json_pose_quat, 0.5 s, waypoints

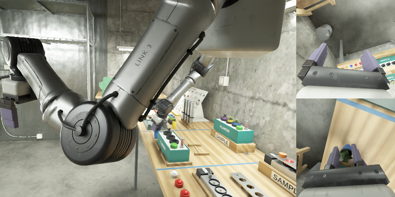R 397 -444 948, 35 -17 -92, -44 -90 0, 32. L 495 294 1194, 8 -7 -99, 10 -99 7, 94. Base. Camera -4 612 1345, 40 -90 -18, -91 -41 4
{"right": {"position": [0.397, -0.444, 0.948], "rotation": [0.045, 0.954, -0.220, 0.196], "gripper": 0.032}, "left": {"position": [0.495, 0.294, 1.194], "rotation": [0.035, 0.997, 0.051, 0.040], "gripper": 0.094}, "base": [0.000, 0.000, 0.000]}

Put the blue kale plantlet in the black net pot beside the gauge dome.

{"right": {"position": [0.370, -0.415, 1.032], "rotation": [0.041, 0.960, -0.199, 0.195], "gripper": 0.029}}
